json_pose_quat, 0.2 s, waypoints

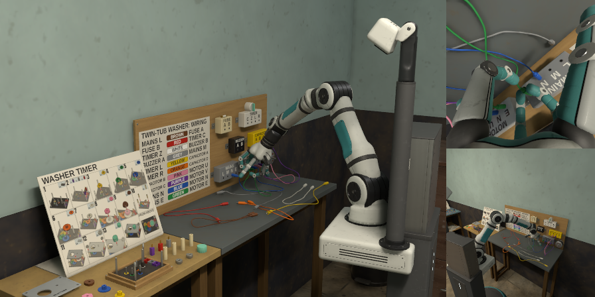R 640 -332 82, 53 8 -85, 84 -24 50, 20, tips 0 -18 133, 113 -36 129, 11 13 132, -11 15 133, -112 -36 130. Base. Camera -268 1811 721, 42 -88 -22, -90 -43 0
{"arm": {"position": [0.640, -0.332, 0.082], "rotation": [0.138, 0.749, 0.602, 0.240], "gripper": 0.020, "thumb": [0.000, -0.018, 0.133], "index": [0.113, -0.036, 0.129], "middle": [0.011, 0.013, 0.132], "ring": [-0.011, 0.015, 0.133], "little": [-0.112, -0.036, 0.130]}, "base": [0.000, 0.000, 0.000]}

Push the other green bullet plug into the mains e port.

{"arm": {"position": [0.651, -0.333, 0.051], "rotation": [0.111, 0.752, 0.606, 0.234], "gripper": 0.004, "index": [0.113, -0.037, 0.129], "middle": [-0.004, 0.013, 0.125], "ring": [0.002, 0.013, 0.126], "little": [-0.114, -0.037, 0.128]}, "base": [0.000, 0.001, 0.000]}
